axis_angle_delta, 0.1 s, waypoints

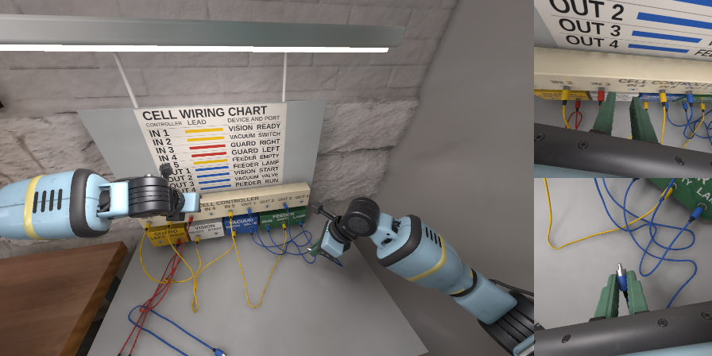R 431 -150 140, 19 35 -92, 88 -47 0, 13. L 506 233 255, 67 0 -75, 1 -100 1, 21. Base. Head 0 34. Camera 97 0 642, 83 0 -56, 0 -100 0

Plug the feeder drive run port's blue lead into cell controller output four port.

right position: 4.9 0.0 2.1; rotation: -0.02 0.02 -1.00 27.9; gripper: 0.0
left position: 0.0 0.0 0.0; rotation: 0.15 -0.99 -0.01 0.4
base: 0.0 0.0 0.0
head: 0.5 0.5
